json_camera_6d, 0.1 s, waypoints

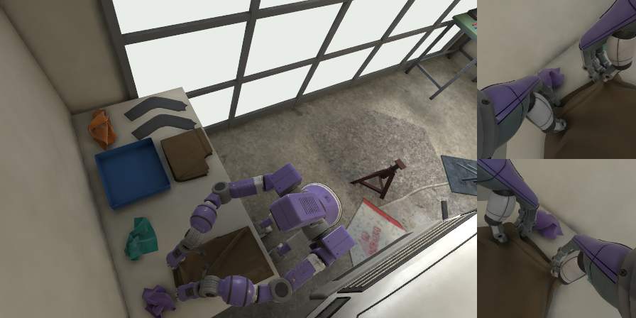R -302 514 1325, -14 53 84, -78 46 -42, 0, tips 18 46 121, 25 57 125, 3 54 123, -13 52 122. L -252 619 1278, -18 40 90, 94 -18 27, 32, tips 15 -24 125, 21 -70 126, 4 -70 126, -12 -71 122. Base. Camera 1469, 15 -46 -87
{"right": {"position": [-0.302, 0.514, 1.325], "rotation": [0.604, 0.716, -0.349, -0.784, 0.457, -0.420], "gripper": 0.000, "thumb": [0.018, 0.046, 0.121], "index": [0.025, 0.057, 0.125], "middle": [0.003, 0.054, 0.123], "ring": [-0.013, 0.052, 0.122]}, "left": {"position": [-0.252, 0.619, 1.278], "rotation": [-0.275, -0.896, 0.348, 0.944, -0.184, 0.274], "gripper": 0.032, "thumb": [0.015, -0.024, 0.125], "index": [0.021, -0.070, 0.126], "middle": [0.004, -0.070, 0.126], "ring": [-0.012, -0.071, 0.122]}, "base": [0.000, 0.000, 0.000]}

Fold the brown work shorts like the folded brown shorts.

{"right": {"position": [-0.302, 0.513, 1.325], "rotation": [0.604, 0.716, -0.350, -0.784, 0.457, -0.420], "gripper": 0.000, "thumb": [0.020, 0.071, 0.107], "index": [0.020, 0.038, 0.117], "middle": [0.005, 0.047, 0.120], "ring": [-0.013, 0.052, 0.122]}, "left": {"position": [-0.255, 0.619, 1.276], "rotation": [-0.276, -0.898, 0.343, 0.948, -0.196, 0.252], "gripper": 0.042, "thumb": [0.015, -0.017, 0.125], "index": [0.021, -0.076, 0.126], "middle": [0.004, -0.076, 0.126], "ring": [-0.012, -0.077, 0.122]}, "base": [0.000, 0.000, 0.000]}
